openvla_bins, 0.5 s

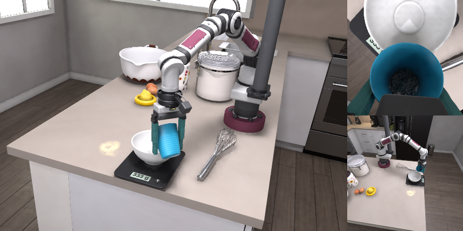R -17 94 962, -4 93 37, 90 -12 42, 68. Camera 625, 8 -89 -44

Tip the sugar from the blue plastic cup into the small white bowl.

129 129 126 93 132 112 185
